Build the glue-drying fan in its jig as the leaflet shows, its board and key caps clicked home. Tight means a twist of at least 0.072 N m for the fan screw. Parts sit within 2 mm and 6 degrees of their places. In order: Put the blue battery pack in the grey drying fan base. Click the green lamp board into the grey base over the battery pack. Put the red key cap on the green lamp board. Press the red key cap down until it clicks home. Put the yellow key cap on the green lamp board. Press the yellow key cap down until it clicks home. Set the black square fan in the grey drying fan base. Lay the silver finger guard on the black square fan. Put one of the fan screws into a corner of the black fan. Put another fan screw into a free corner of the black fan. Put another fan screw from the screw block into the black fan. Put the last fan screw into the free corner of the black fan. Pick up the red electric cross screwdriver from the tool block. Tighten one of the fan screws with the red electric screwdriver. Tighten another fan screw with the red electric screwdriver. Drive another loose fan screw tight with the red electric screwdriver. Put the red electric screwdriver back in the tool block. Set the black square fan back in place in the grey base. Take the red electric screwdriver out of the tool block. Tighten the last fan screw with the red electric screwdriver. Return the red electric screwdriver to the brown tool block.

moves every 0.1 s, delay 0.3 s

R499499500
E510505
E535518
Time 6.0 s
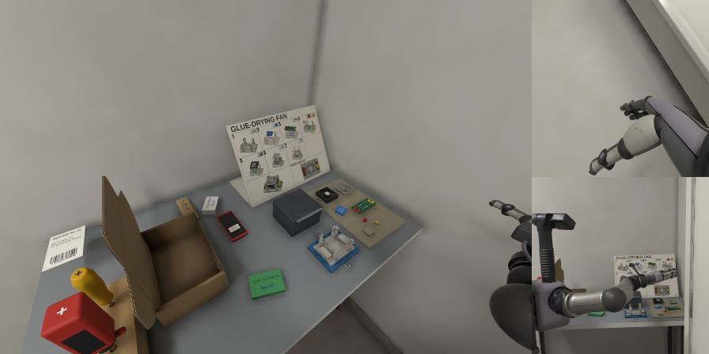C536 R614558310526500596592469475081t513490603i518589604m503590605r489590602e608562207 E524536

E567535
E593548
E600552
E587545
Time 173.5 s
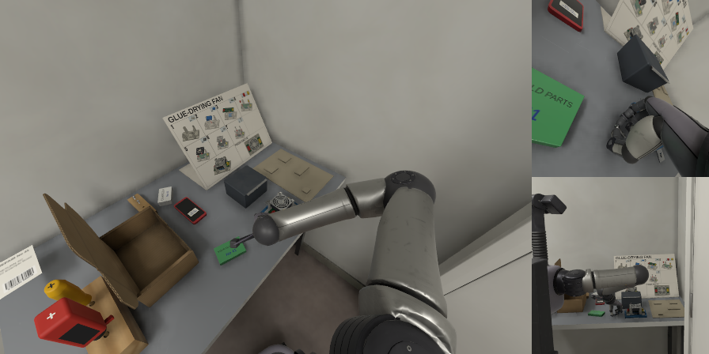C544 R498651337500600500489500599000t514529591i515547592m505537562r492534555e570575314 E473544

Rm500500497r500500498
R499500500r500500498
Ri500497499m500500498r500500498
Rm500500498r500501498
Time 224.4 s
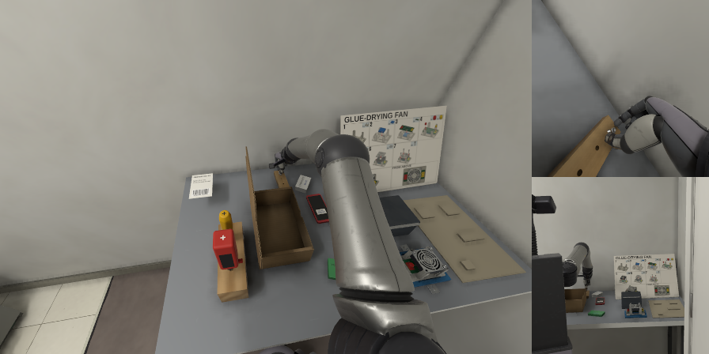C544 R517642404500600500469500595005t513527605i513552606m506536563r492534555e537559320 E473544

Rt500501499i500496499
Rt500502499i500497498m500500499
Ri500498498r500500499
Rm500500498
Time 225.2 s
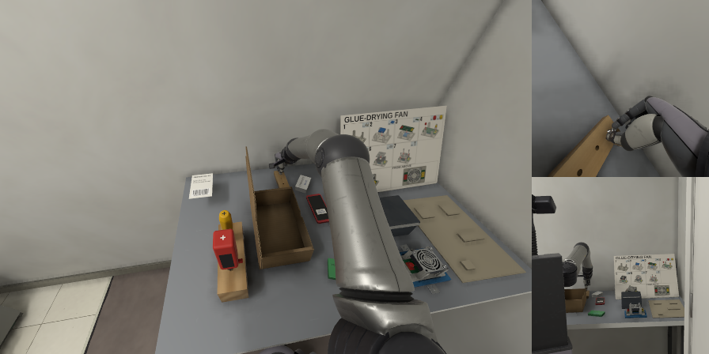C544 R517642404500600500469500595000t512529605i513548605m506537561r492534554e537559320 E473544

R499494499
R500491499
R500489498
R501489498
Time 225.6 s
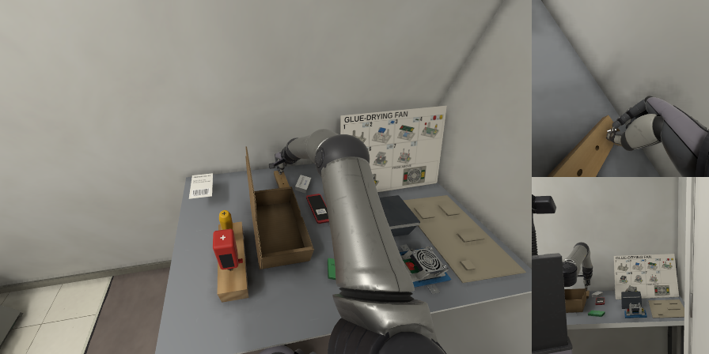C544 R517641404500600500469500595000t512530605i513548605m506537561r492534554e537558320 E473544

R502490497
R504493496
R505495495
hold
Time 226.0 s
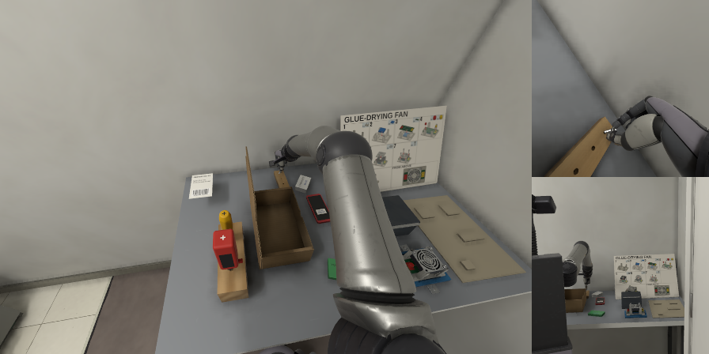C544 R517638404500600500469500595000t512530605i513548605m506537561r492534554e537556319 E473544

hold
hold
hold
R500484499
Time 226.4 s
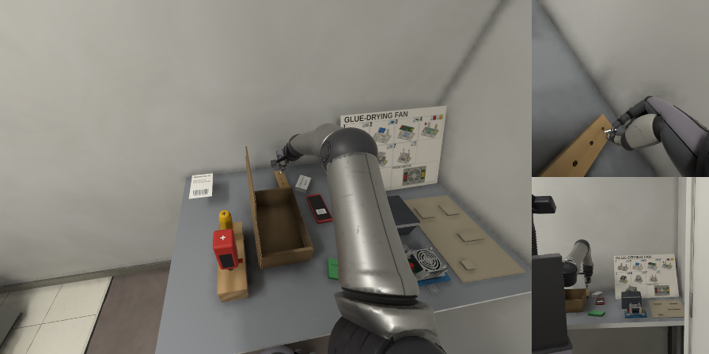C544 R518637403500600500469500595000t512530605i513548605m506537561r492534554e538555319 E473544

R500469499
R499451499
R499442498
R499436499
R500435499499501499500
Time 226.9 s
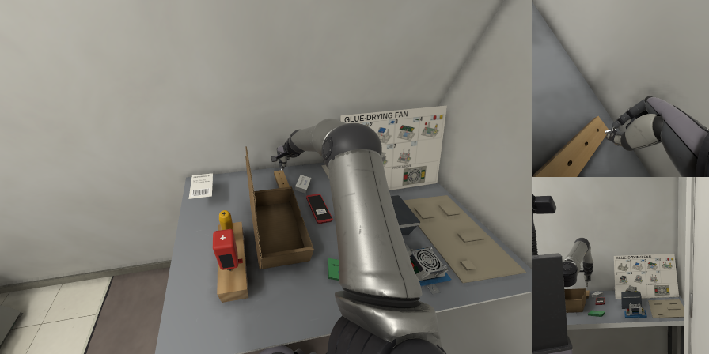C544 R518629403500600500469500595000t512530605i513548605m506537561r492534554e538550317 E473544

R500434499
R500434499
R499437498500500500500
R499441498
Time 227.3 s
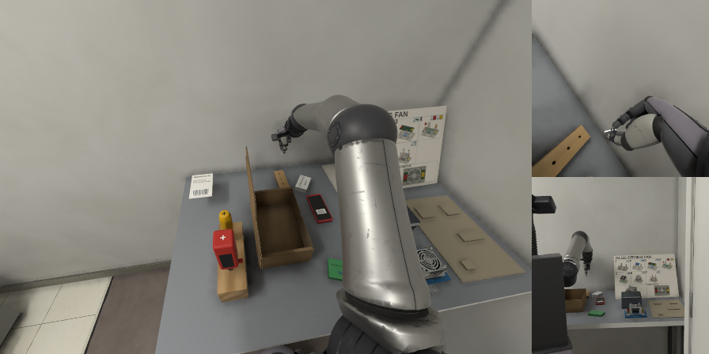C544 R518608403500600500469500595000t512530605i513548605m506537561r492534554e537540312 E473544

R499451499
R500461499
R500476499
hold
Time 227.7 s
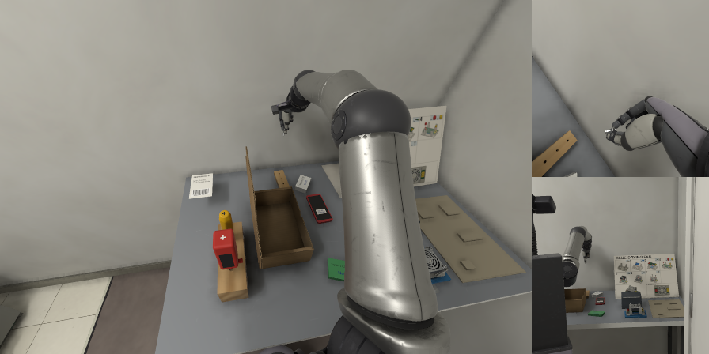C544 R518588403500600500469500595000t512530605i513548605m506537561r492534554e536535308 E473544

hold
hold
hold
hold
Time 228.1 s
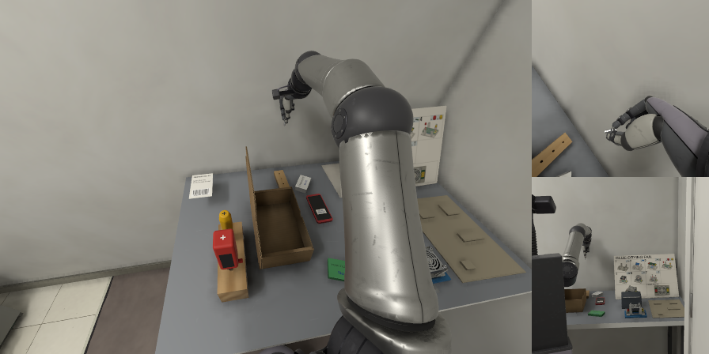C544 R519582403500600500469500595000t512530605i513548605m506537561r492534554e536534308 E473544

hold
B499500494
B498499483
B496498470
B494497458
B493497447
B492497438
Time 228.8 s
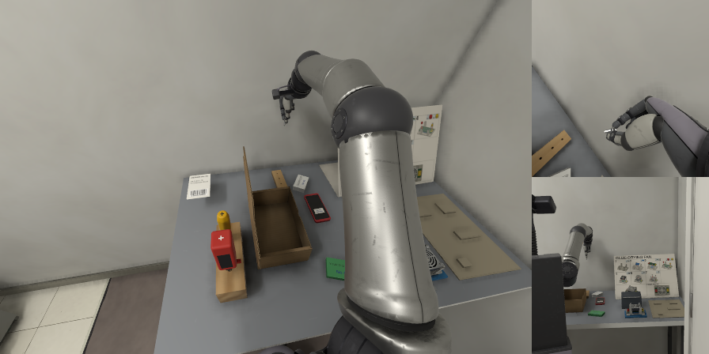C544 R519582403500600500469500595000t512530605i513548605m506537561r492534554e538534307 E473544

B491496432
B490496427
B489496424
B489496423
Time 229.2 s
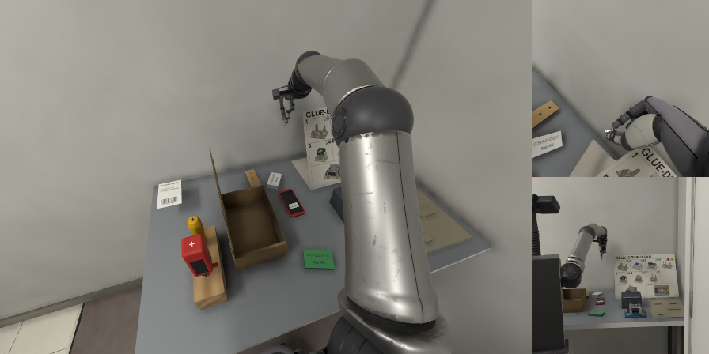C544 R519582403500600500469500595000t512530605i513548605m506537561r492534554e539534306 E473544

B490496424
B490496428
B491496434
B492497442
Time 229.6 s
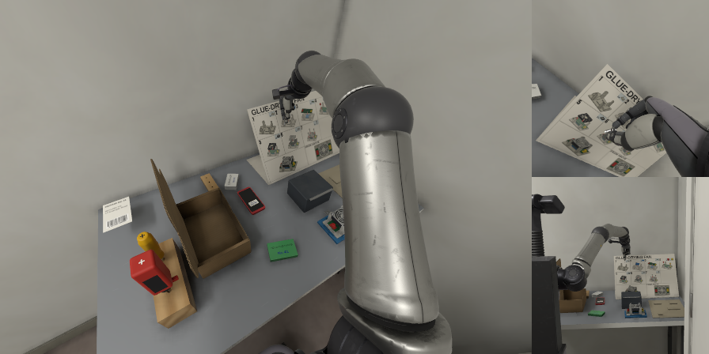C544 R518582403500600500469500595000t512530605i513548605m506537561r492534554e539534306 E473544

B494498451
B495498462
B497498474
B498499487
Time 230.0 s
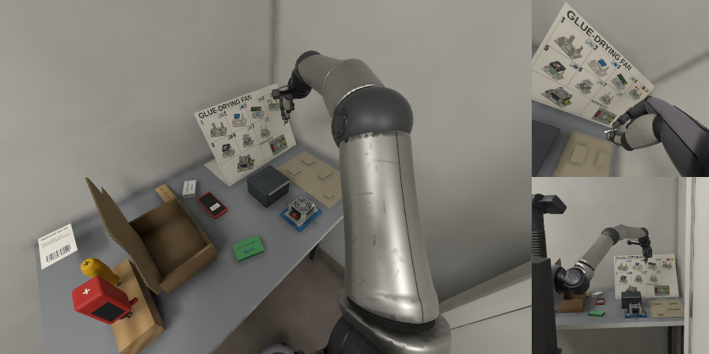C544 R518582403500600500469500595000t512530605i513548605m506537561r492534554e537534307 E473544

hold
R498499499
hold
hold
